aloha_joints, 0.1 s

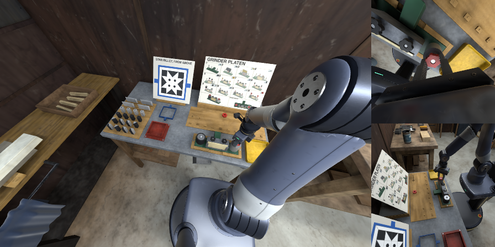R joints 7 24 114 0 43 -59, 381 -37 96, 0 0 -100, 79 -62 0, 33. Torso joints 467. Base. Camera 12 170 703, 57 13 -81, 22 -97 0
[0.116, 0.414, 1.987, -0.001, 0.743, -1.022, 0.30, 0.467, 0.000, 0.000, 0.000]

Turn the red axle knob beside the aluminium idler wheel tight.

[0.116, 0.415, 1.987, 0.000, 0.743, -0.578, 0.21, 0.467, 0.000, 0.000, 0.000]
